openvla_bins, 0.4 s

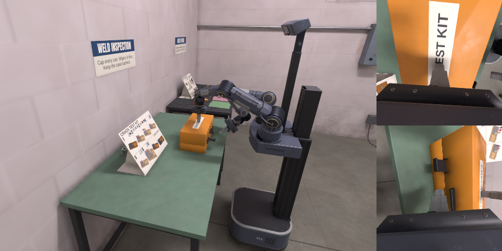R 249 53 1616, -79 57 20, -61 -78 -16, 0. L 82 -35 1667, -3 91 40, 97 12 -22, 0. Base. Camera 804, 2 -92 -40

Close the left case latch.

116 141 99 128 128 128 1 128 128 128 128 128 128 7 128 128 128
